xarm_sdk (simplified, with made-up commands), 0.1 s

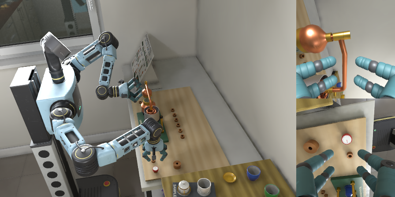R 464 -311 103, 3 21 -98, -99 16 0, 44, tips 19 -30 131, 19 30 131, -19 30 131, -19 -31 131. L 466 24 269, 100 0 -9, 8 -16 98, 28, tips 19 22 109, 19 -22 109, -19 -22 109, -19 22 109. Base. Camera 368 -1271 1110, 7 82 -57, 99 -14 -8
right.set_servo_cartesian([463.7, -310.7, 103.4, 179.7, 12.0, -99.1])
right.set_gripper_position(331)
right.move_thumb(18.9, -29.6, 131.5)
right.move_index(18.6, 30.2, 131.5)
right.move_middle(-18.6, 30.2, 131.3)
right.move_ring(-18.6, -30.7, 131.4)
left.set_servo_cartesian([465.8, 23.7, 269.2, 94.9, -8.9, 89.5])
left.set_gripper_position(216)
left.move_thumb(18.6, 22.3, 108.9)
left.move_index(18.6, -22.3, 108.9)
left.move_middle(-18.6, -21.7, 108.6)
left.move_ring(-18.6, 22.0, 108.7)
base.move(0.0, 0.0, 0.0)

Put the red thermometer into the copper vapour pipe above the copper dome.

right.set_servo_cartesian([460.0, -308.5, 65.5, 180.3, 10.1, -99.0])
right.set_gripper_position(287)
right.move_thumb(18.9, -28.6, 131.5)
right.move_index(18.6, 28.1, 131.5)
right.move_middle(-18.6, 28.2, 131.3)
right.move_ring(-18.6, -28.7, 131.4)
left.set_servo_cartesian([470.0, 57.0, 282.0, 104.8, -5.0, 88.3])
left.move_thumb(18.6, 22.2, 108.9)
left.move_index(18.6, -23.1, 108.8)
left.move_middle(-18.6, -22.5, 108.6)
left.move_ring(-18.6, 22.6, 108.6)
